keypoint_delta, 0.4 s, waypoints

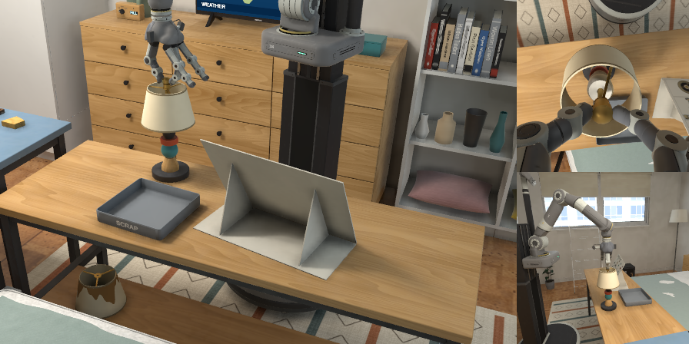R -263 603 1731, 4 100 -3, 86 -5 -52, 23, tips 0 -24 175, 30 124 158, 0 21 177, -30 118 162. Base. Camera 940, 1 47 88, 100 -3 0

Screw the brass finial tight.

R501499501516499493480501502t500529488i500486511m500460479r500492506 B500500500
